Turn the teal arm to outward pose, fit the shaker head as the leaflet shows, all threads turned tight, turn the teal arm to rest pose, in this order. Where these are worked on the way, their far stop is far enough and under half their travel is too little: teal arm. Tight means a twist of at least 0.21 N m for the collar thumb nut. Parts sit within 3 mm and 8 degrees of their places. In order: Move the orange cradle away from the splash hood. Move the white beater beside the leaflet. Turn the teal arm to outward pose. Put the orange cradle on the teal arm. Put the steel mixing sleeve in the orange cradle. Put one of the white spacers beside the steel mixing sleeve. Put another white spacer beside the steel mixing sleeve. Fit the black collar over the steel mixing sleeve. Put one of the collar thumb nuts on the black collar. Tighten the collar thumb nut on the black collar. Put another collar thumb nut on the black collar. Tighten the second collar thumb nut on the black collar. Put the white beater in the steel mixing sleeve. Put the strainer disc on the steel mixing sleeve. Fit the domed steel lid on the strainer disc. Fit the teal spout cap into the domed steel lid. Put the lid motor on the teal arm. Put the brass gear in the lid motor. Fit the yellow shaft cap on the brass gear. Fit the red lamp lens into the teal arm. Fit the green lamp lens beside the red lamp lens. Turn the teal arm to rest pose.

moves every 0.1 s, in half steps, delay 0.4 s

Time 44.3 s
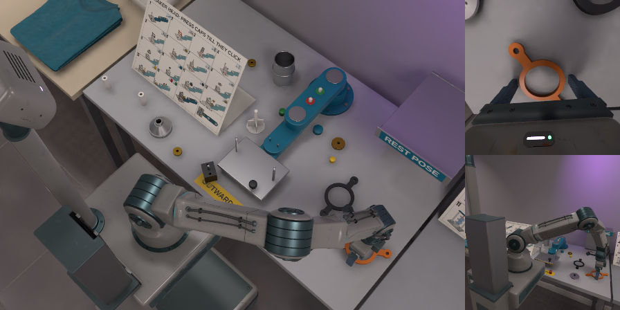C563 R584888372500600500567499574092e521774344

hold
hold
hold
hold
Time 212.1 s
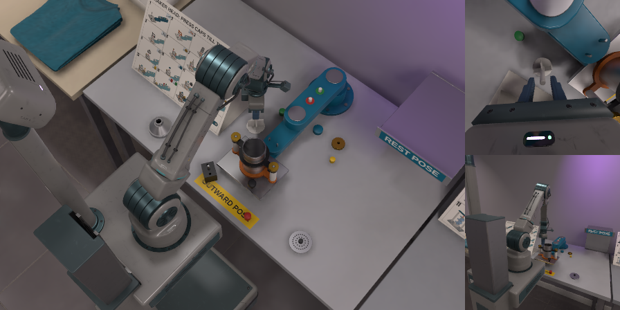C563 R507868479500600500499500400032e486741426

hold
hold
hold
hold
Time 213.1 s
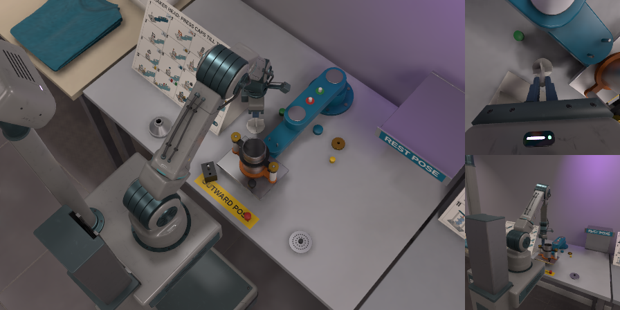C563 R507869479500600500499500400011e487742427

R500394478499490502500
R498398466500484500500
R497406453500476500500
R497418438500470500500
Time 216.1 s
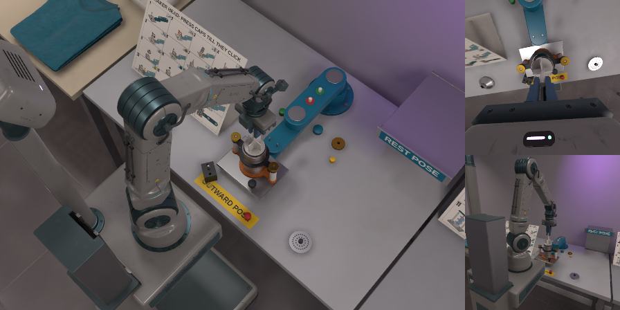C563 R505826436500600500567500426011e453716387

R500508500
hold
hold
hold
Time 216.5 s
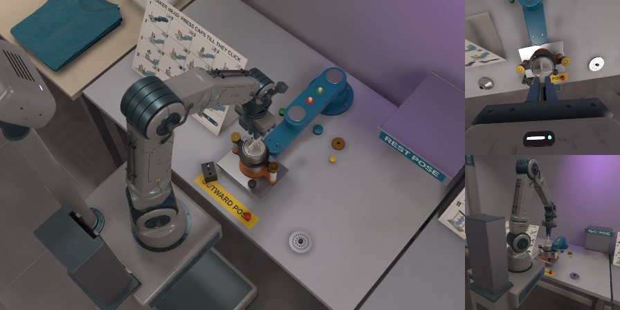C563 R505828436500600500567500426011e455716387

R500512500
R500528500
R500544500
R498554499
R500558500
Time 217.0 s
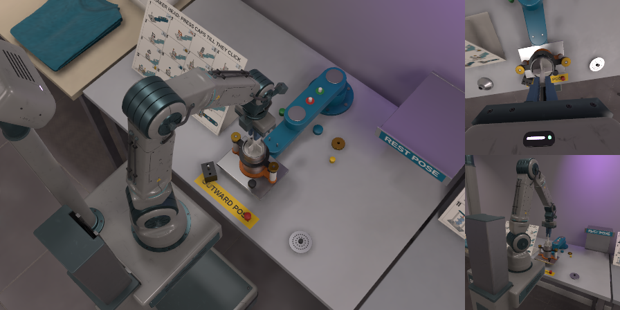C563 R505829436500600500567500426011e455716388

R500558500
R500556500
R498552499
R498540499
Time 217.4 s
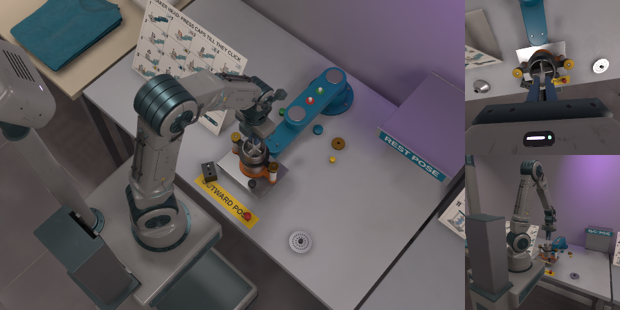C563 R505838436500600500567500426011e462718390

R500528500
R500518500e519508503
R500512500
R501506498
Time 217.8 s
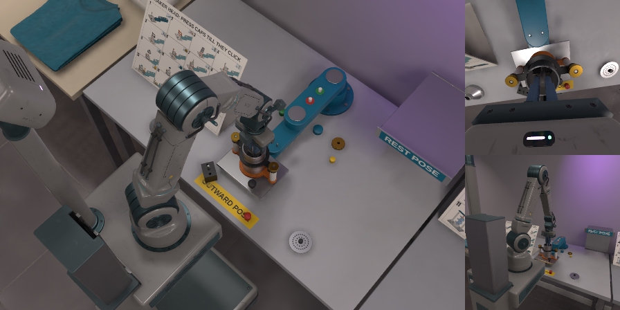C563 R505850436500600500567500426011e471721395

hold
hold
R500502500500500500510
R500502500500500500509
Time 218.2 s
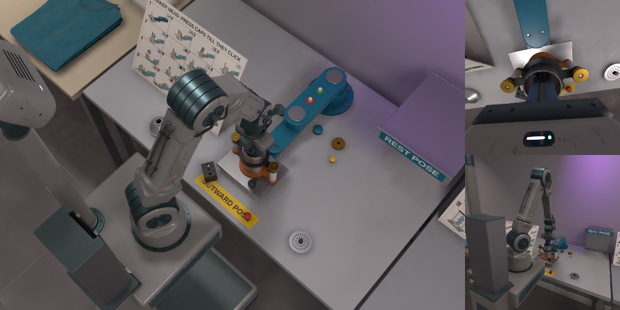C563 R505855436500600500567500426011e476723396

hold
hold
R500490500
R500474500
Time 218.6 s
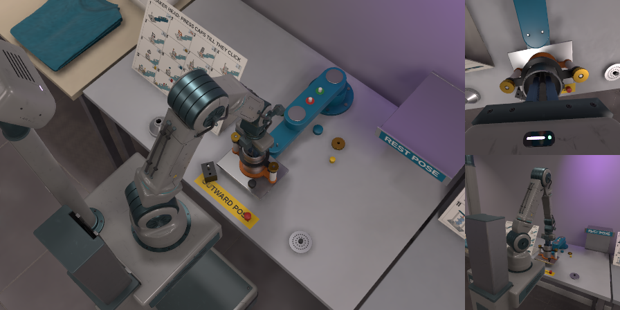C563 R505855436500600500567500426020e476723396

R500464500
R501464498
R505458492
R513448480
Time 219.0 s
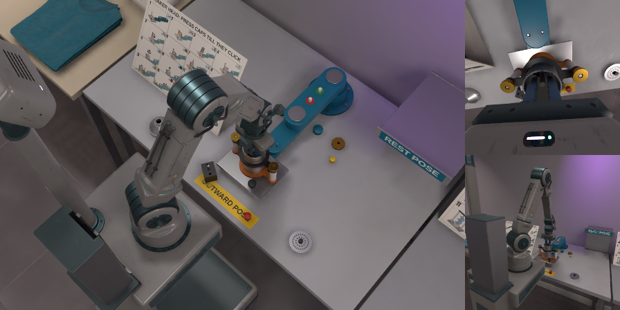C563 R505854436500600500567500426020e475723396

R523456458
R536484433
R548510414499500502514
R551524407
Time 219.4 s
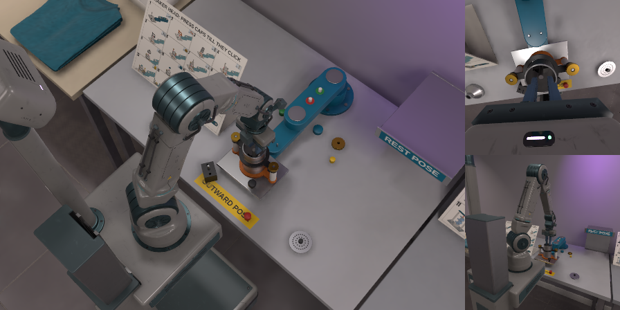C563 R506845435500600500567500426020e469720392

R550528404
R552530405
R554532406
R552532405
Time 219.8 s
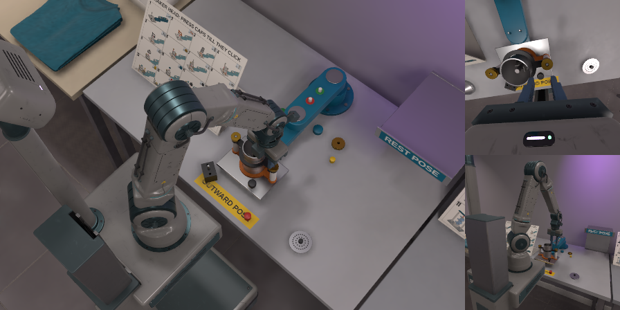C563 R515842420499600500567500426034e465719387

R551534407
R546540413
R539550428
R532562442
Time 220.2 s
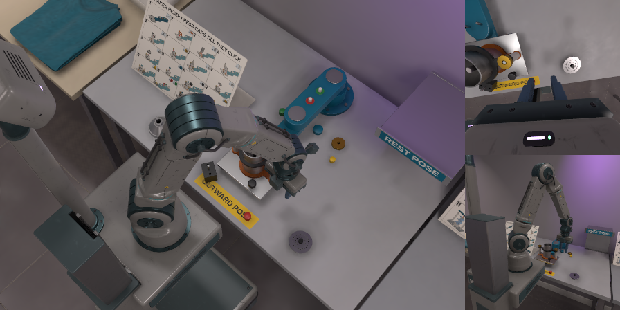C563 R526849400499600500568501426034e474721381

R523568458
R513570473
R507560485
R503544495
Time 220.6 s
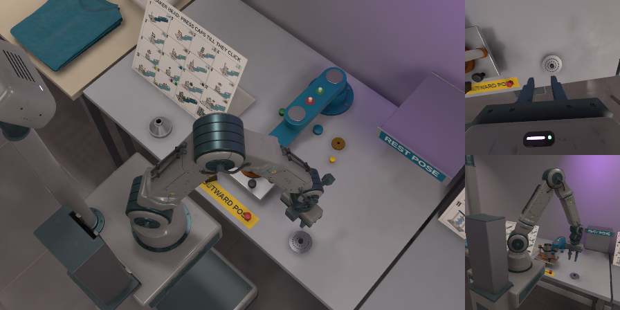C563 R535857384499600500567501426034e486727374

R500526500
hold
hold
R500500500
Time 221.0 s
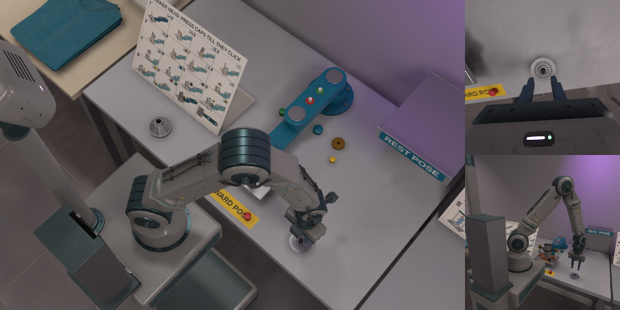C563 R539872377499600500567500426034e499735371

hold
R500506500
R503518499
R503532499
R502542501
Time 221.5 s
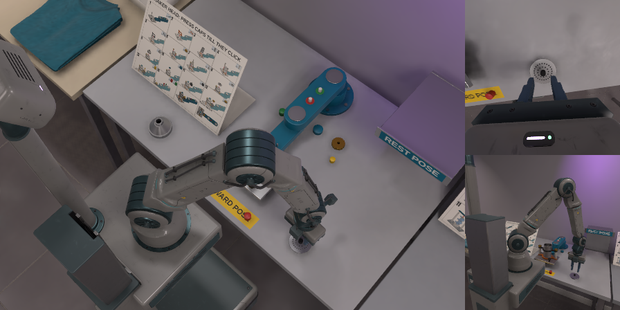C563 R539875377500600500567500426034e501737372

R500540500
R500528500
R500516500
hold
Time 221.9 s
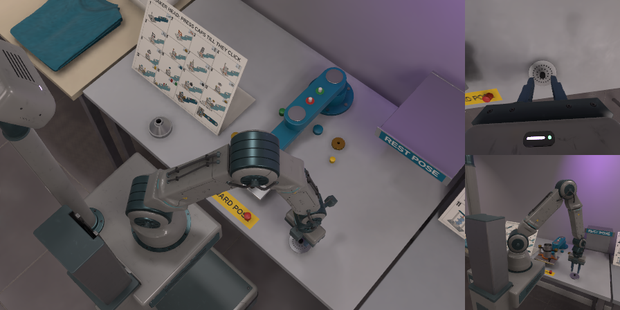C563 R539879377500600500567500426034e504740372

hold
R500498500501500498466
R500500500
hold
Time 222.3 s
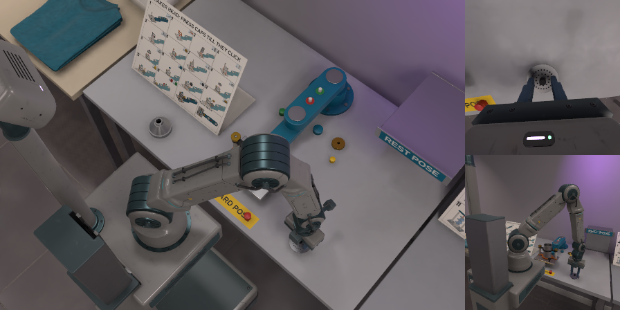C563 R539885377499600500567500426034e509744373

hold
hold
hold
R500490500
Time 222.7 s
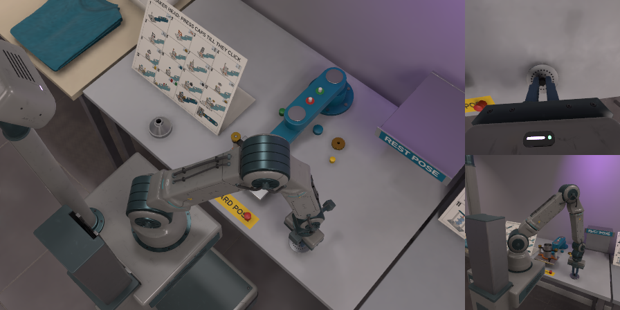C563 R539885377500600500567500426014e509744372

R500476500
R498456503
R495438508
R489418521e435446501
R482408536
R471412553
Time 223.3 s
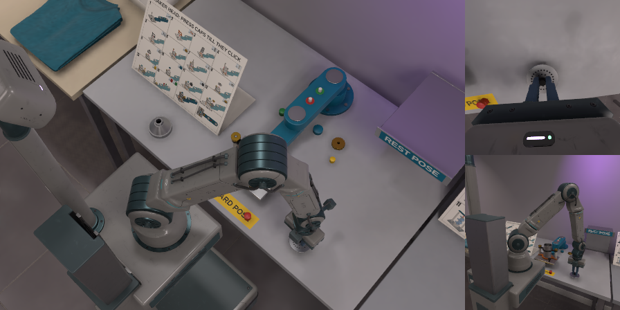C563 R539883377500600500567500426013e507743372

R463424569
R459436578
R455446581
R453448584
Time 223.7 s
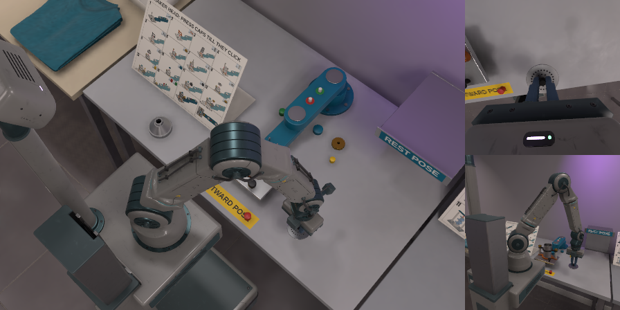C563 R536864383501600500567500426013e494732373

R453448587
R453448587
R455450585
R456448583
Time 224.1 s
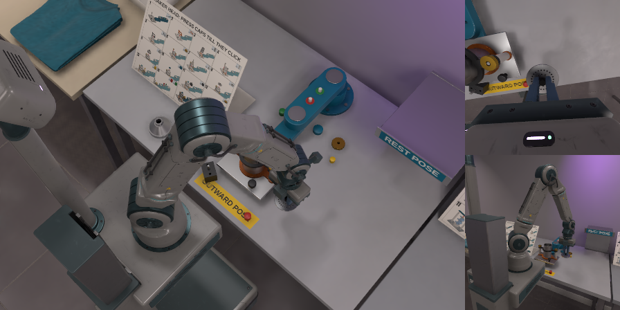C563 R526851399501600500567500426013e478723380

R456450583
R459464578
R464482570
R475510550
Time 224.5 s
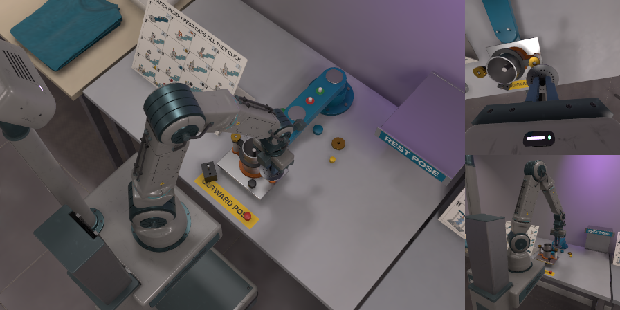C563 R516840418501600500567499426013e465718385

R483532530
R491538513
R497530505
R499516502
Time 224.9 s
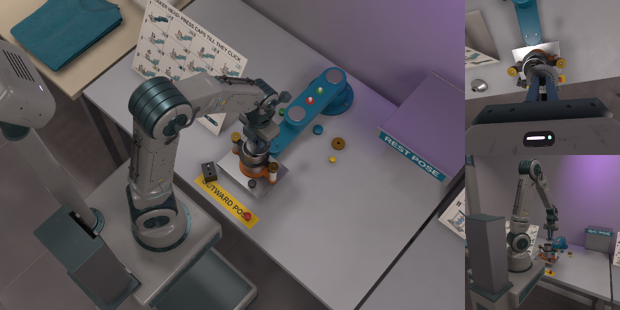C563 R507833434500600500567500426013e458717388

hold
hold
hold
hold
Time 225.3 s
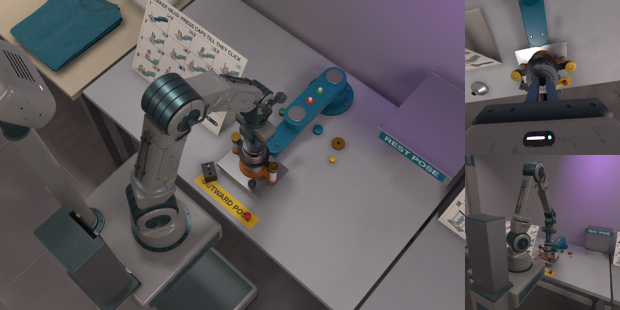C563 R505841436500600500567500426013e464719391

R500502500
R499506497
R499508497
R500508500
R500508500
R500510500
R500510500
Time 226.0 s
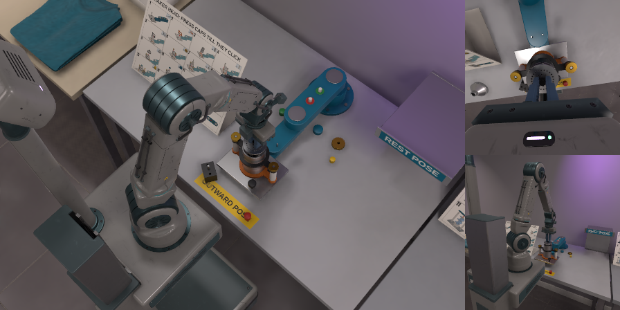C563 R505841436500600500567500426013e465719391

R500510500
R500510500
R500510500
R500508500
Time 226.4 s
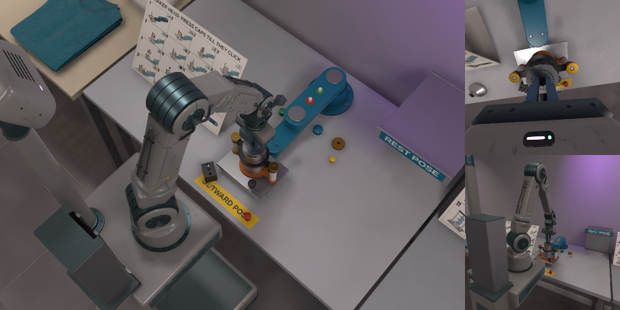C563 R505843436500600500567500426013e466719392

hold
hold
R500500500
hold
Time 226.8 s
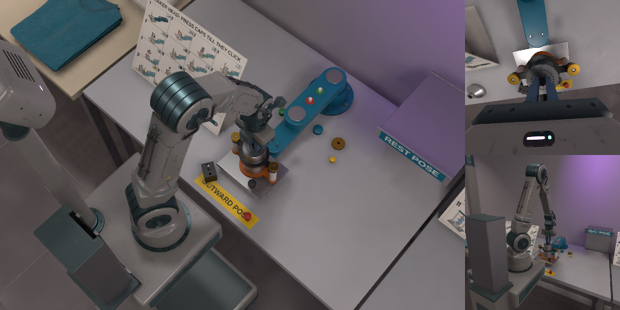C563 R505846436500600500567500426013e468720393

hold
hold
R500500500500500500513
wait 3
R500496500
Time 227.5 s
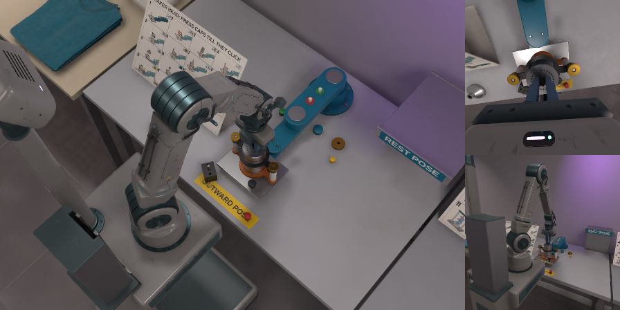C563 R505846436500600500567500426014e468720393

R500486500
R500476500
R497468501
R487466506
R468474517
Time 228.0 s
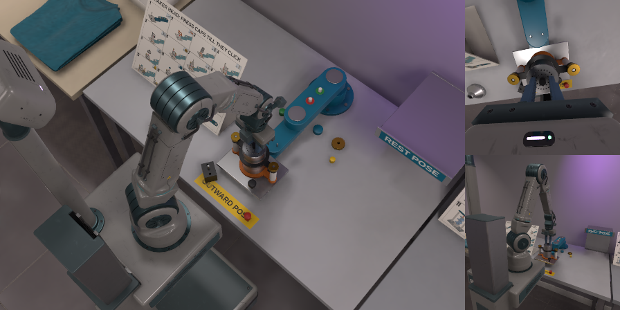C563 R505845436500600500567500426026e468720393

R447490530500500500518
R429510540
R417526547
R414530549
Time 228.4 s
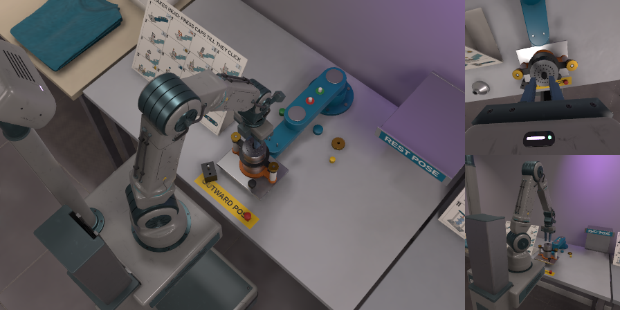C563 R503839437500600500567500426026e462718391

R412530548
R411530550500500500500
R411530550
R411530550
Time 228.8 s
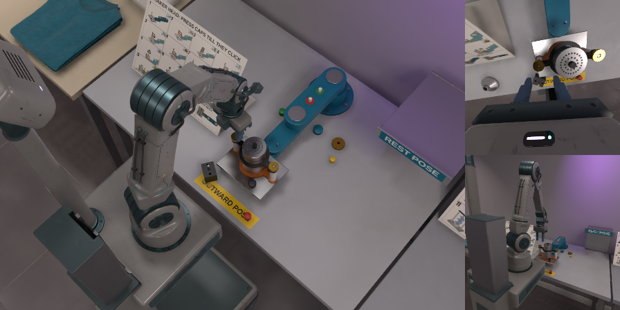C563 R487841446500600500567500426044e458718393

R412530548
R412530548
R413530551
R413530551
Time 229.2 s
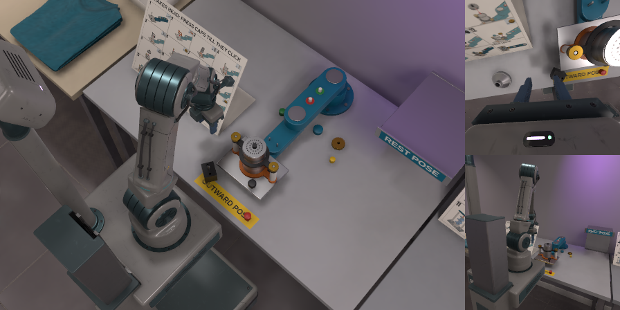C563 R468848456501600500567499426044e459719401

R414530549
R412530548e477528566
R421534544e476532563
R441542533
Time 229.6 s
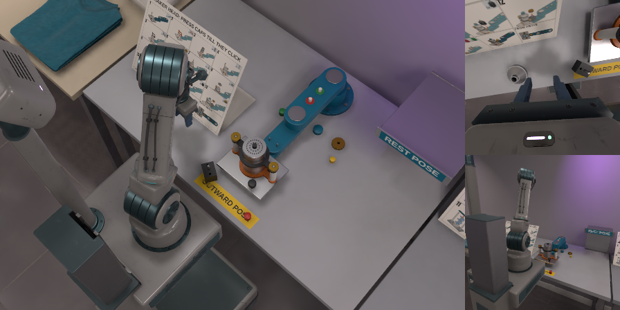C563 R449854466500600500567500426044e457723414

R463546521
R482538510
R493526503
hold
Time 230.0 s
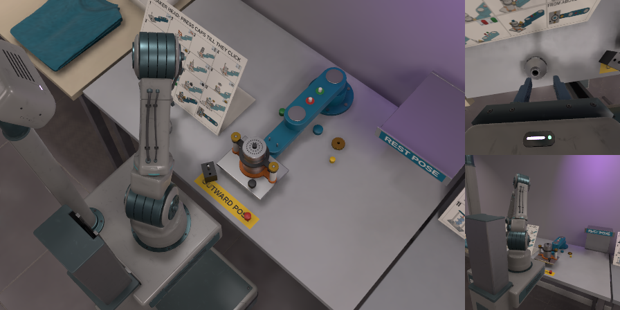C563 R431862476500600500567500426044e452730429

hold
hold
hold
R503514499
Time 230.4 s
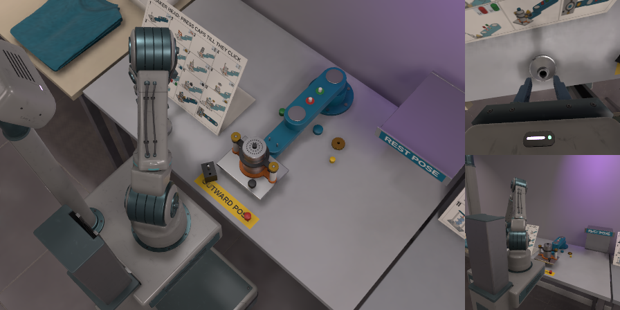C563 R427869478500600500567500426044e448735437

R503528499
R503538499
R501540498
R501534498
R500522500
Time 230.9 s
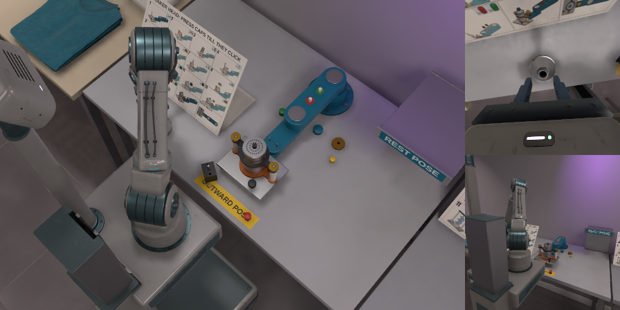C563 R427869478500600500567500426044e448736438

R502510501
hold
hold
R500500500501500498460
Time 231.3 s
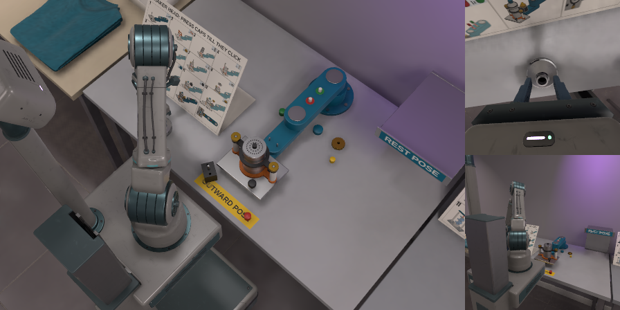C563 R427878477500600500567500426044e446740443

R498500499500500500460
R499500497500500500475
hold
hold
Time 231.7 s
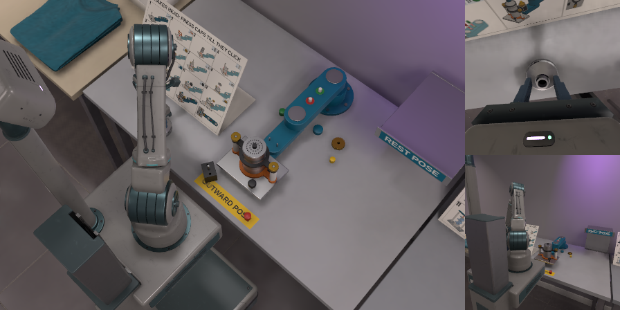C563 R427879478500600500567500426044e446741444

hold
R500490500
R503476499
R508456495
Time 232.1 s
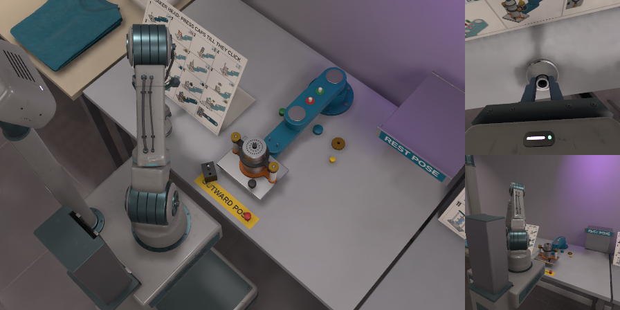C563 R427879477500600500567500426025e445741444

R519440489
R547434475
R570438462
R583442453e549458420
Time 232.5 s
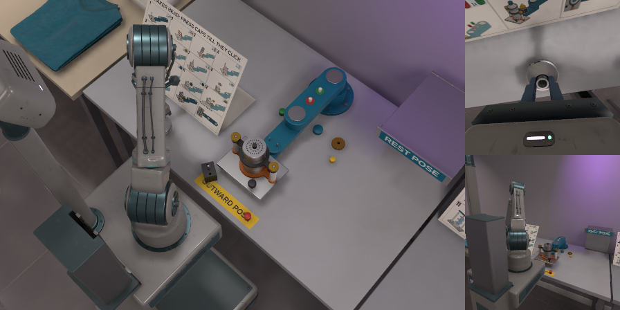C563 R428877477500600500567500426025e446740443

R584444452
R585446453
R585446453
R585446453
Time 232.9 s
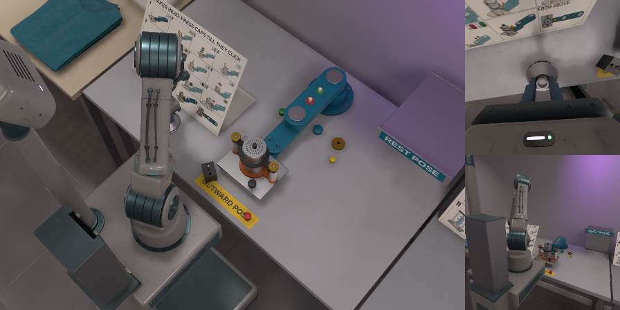C563 R439863471500600501567500426025e453730429

R585446453
R585446453
R585446453
R585444453
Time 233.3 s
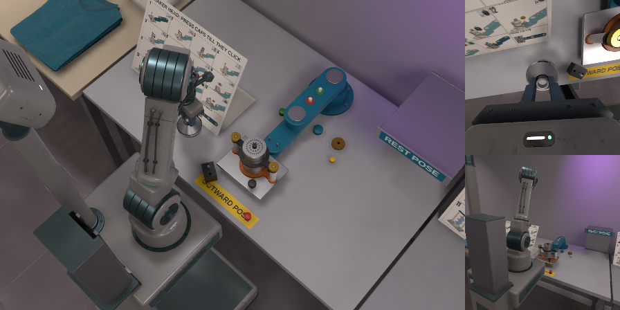C563 R458851461500600501567500426025e459722411

R585444453
R587446454
R585448453
R579460456
